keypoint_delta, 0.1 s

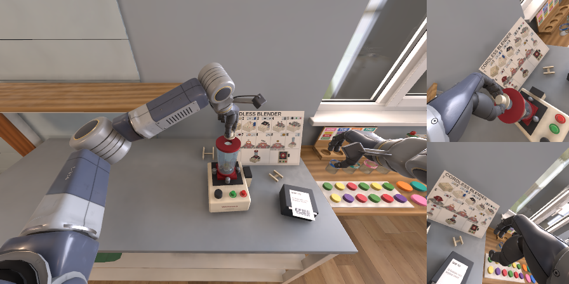R 369 325 325, 5 94 33, 21 -33 92, 38, tips 15 20 124, 24 74 126, 6 74 125, -10 40 66, -22 39 60. L 60 327 454, 0 100 -1, -36 -1 -93, 18, tips 15 -30 124, 24 -63 125, 6 -63 125, -10 -42 56, -22 -41 51. Base. Head 6 39. Camera 656, 0 64 77, 100 0 0

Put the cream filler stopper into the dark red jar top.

R499500500501498504499501495t500500500i500500500m500500500r500500500l500500500 L498506500507500515496499488t502481494i499509497m500508497r500500500l501501500 B500500500
